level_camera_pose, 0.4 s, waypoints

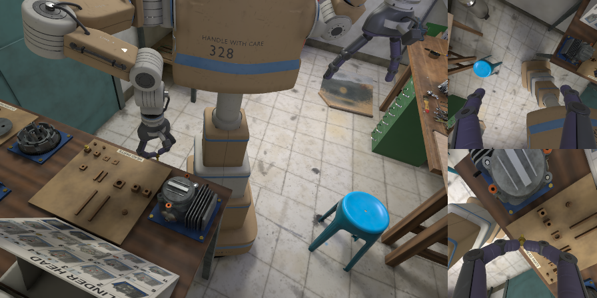R -140 654 544, -1 100 0, -84 -1 -55, 4, tips 0 -11 130, 0 9 131. L 340 305 527, 0 100 0, -100 0 -9, 126, tips 0 75 146, 0 -74 147. Base. Camera 790, 8 74 67, 99 -10 0
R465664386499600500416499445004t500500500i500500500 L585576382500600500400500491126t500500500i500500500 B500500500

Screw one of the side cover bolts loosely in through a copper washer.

R484660378500600500464500407000t500508495i500488492
